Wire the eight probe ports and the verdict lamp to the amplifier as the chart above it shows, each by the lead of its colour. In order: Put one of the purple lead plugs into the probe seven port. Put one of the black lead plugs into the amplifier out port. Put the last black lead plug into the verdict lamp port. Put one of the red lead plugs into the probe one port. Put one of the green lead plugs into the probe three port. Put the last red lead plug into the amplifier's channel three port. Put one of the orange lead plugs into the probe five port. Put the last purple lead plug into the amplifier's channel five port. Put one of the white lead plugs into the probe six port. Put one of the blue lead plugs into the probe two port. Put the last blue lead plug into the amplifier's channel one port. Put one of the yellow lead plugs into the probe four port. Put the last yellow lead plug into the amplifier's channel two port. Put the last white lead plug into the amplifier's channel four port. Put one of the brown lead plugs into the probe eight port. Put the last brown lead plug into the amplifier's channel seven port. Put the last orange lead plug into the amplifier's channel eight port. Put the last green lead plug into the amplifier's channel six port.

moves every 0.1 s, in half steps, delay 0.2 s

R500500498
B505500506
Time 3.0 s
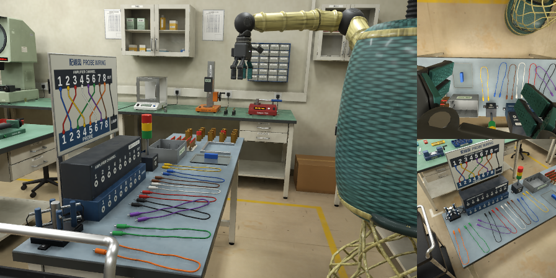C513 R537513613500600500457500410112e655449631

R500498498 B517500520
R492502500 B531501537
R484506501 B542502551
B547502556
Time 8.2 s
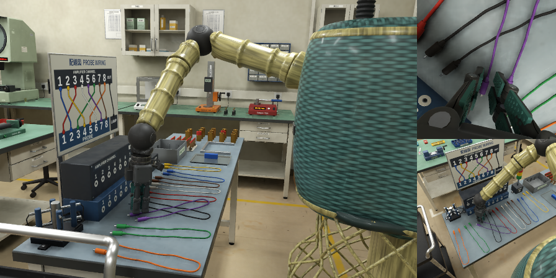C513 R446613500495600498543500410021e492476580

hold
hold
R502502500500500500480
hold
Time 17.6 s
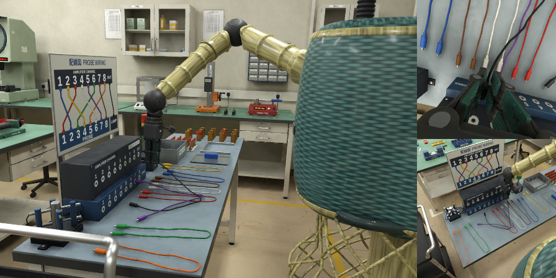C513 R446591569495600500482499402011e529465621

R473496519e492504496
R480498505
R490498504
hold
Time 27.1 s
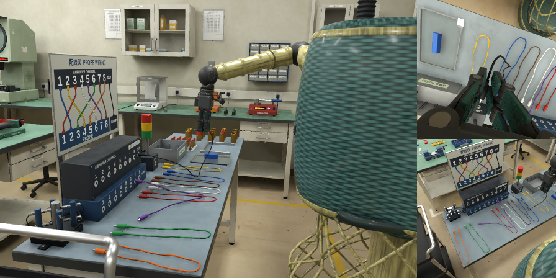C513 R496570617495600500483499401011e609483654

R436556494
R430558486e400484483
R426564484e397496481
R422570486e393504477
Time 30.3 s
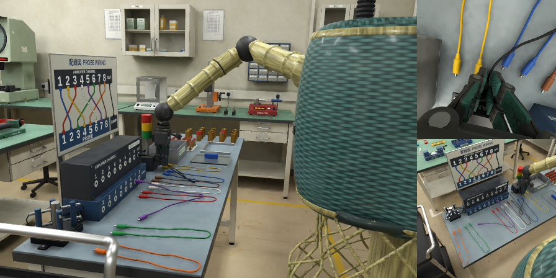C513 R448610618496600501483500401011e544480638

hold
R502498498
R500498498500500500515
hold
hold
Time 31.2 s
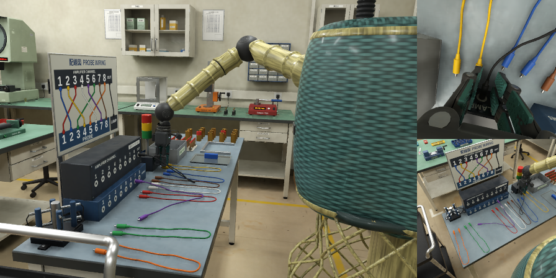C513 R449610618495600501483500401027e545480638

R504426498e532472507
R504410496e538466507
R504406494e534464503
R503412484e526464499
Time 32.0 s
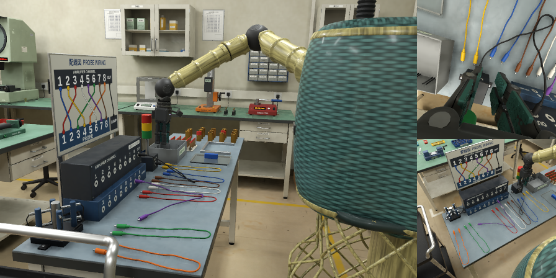C513 R450582610495600501484500401027e554468638

R497498394498496500500e455476465
R497498394498496500500e453482465
R497500394e451482460
R495500394500496500500e449482456
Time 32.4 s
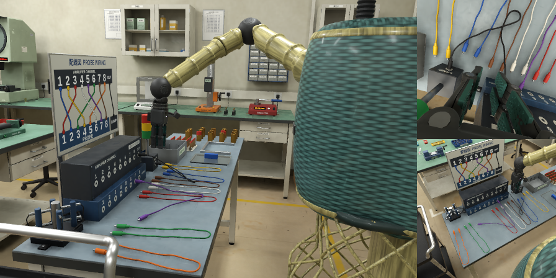C513 R449581587495600501486500401027e545462631

R495500394e447482452
R497500394498496500500e448484450
R497500394e448484448
R497502394498496500500e446488444
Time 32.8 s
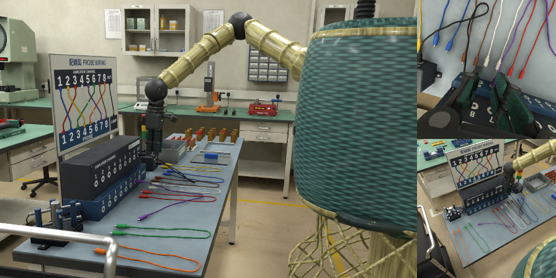C513 R448581563495600501489501401027e533458621

R495512400e446496444
R497530410498498500500e444506446
R498562444e449524460
R501584480e457542479
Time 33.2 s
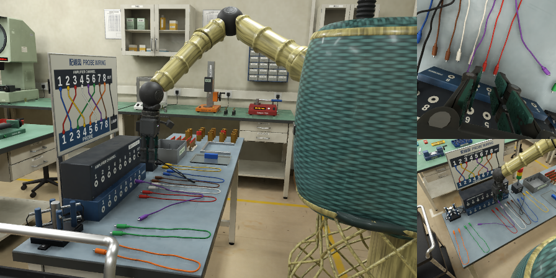C513 R447583540495600501491500400027e521455608

R502578498e468542491
R500556502e478530493
R502528500e490516498
hold
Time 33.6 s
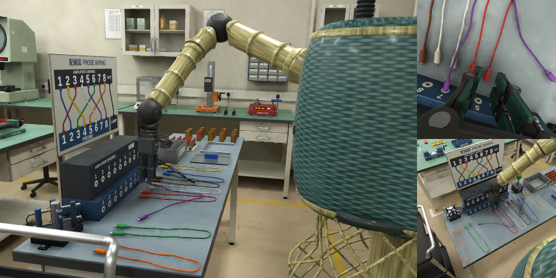C513 R446599536495600500491500400027e511462601

hold
hold
R500522496500500500494
R502544492
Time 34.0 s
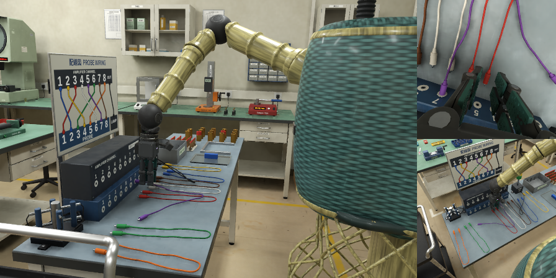C513 R446601535495600500491500400027e509464601

R502552492e476530487
R500548494e480530491
R500540498e484524491
R500528500e488516494
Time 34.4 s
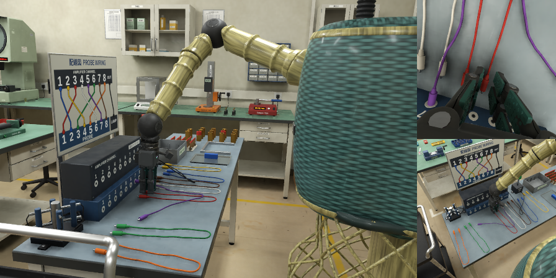C513 R447610534495600500491500400021e506468599

R502514500e494508498
R502504500e498502498
R502502500500500500479e500502500
Re500502500
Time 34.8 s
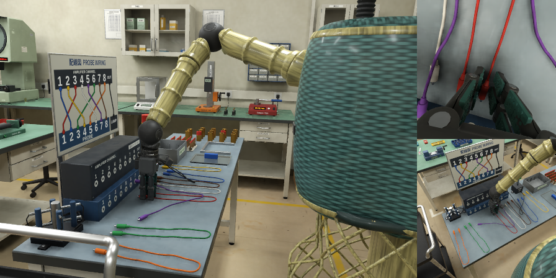C513 R447615534495600500491500400021e503472597

R500502498
hold
R500498498
R500482500
R498460498
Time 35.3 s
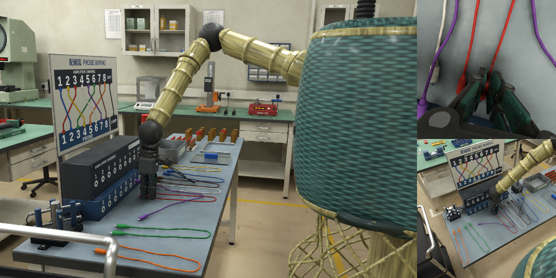C513 R447616534495600501491500400011e503472597

R494442486e514470502
R489440468e506472492
R478462443500504500500e483484463
R468486421500506500500e464500443
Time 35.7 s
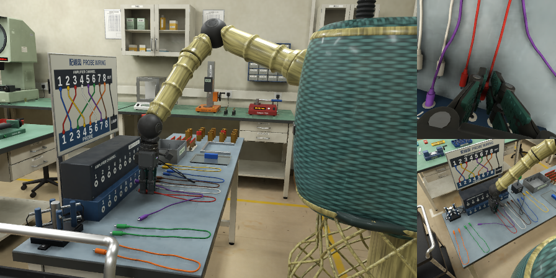C513 R446608533495600500491500400011e505467598

R467498409500504500500e456508433
R467500409500504500500e456510429
R471500409500506500500e460512431
R469500411e462514431
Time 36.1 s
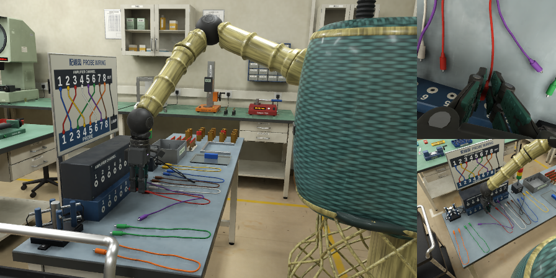C513 R440603517495600501488500401011e499466586

R469508415500504502500e464520433
R470518425498506502500
R479524453
R491526484500500500500
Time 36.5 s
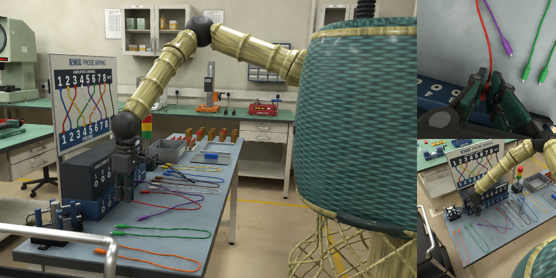C513 R433603498496600501484501401011e490470571

R496522500
R498512502
R500504500
hold
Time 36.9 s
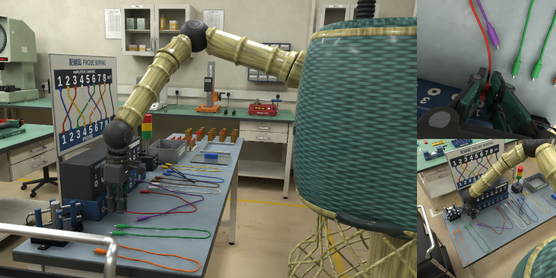C513 R430609492496600501483500401011e487474564

hold
hold
R494500500
R488500502
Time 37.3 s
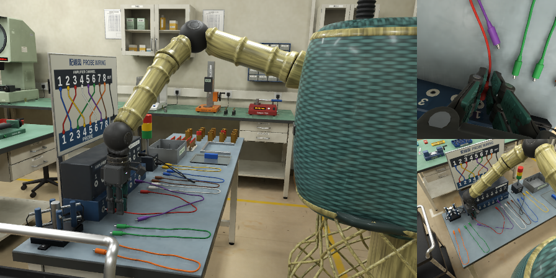C513 R430609492495600501483500401011e486474564

R486500502
R486500502
R482500501e498512506
R482500501
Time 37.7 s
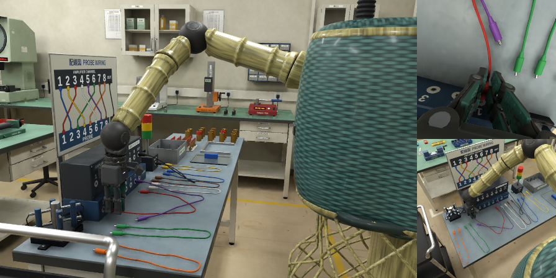C513 R428609492496600501483500401011e486475564

R482500503
hold
R494500500
R500500498
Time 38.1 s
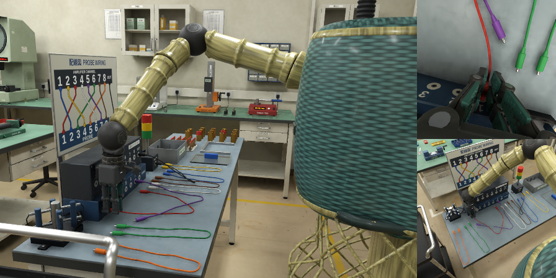C513 R426609492496600501483500401011e486477565

R502500498
R504500498
hold
hold
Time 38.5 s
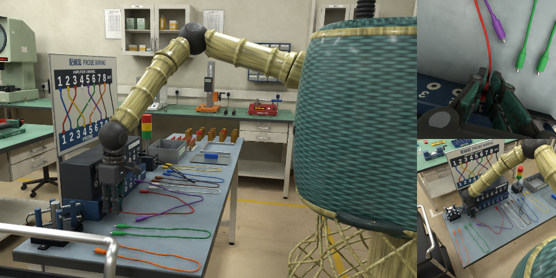C513 R426609492495600501483500401011e486476564

R502500498
R500500498500500500515
hold
R500500500
hold
R500496500
